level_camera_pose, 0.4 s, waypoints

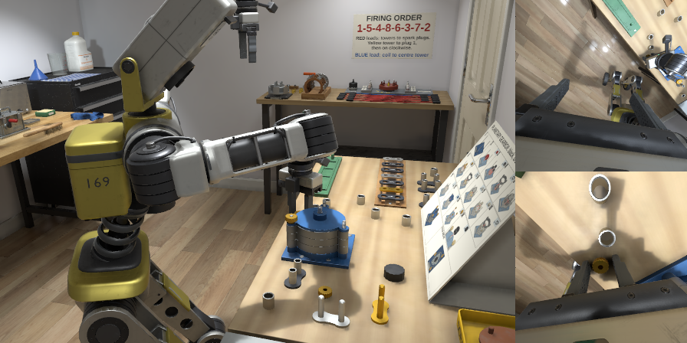R 100 533 1104, 0 100 0, 75 0 -66, 40. L -33 137 1342, 0 100 0, 24 0 -97, 110. Base. Camera 1366, -1 35 94, 100 3 0
R525633526500600500575500434040 L492534586500600500524500403110 B500500500

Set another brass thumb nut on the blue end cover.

R525632526500600500575500434000
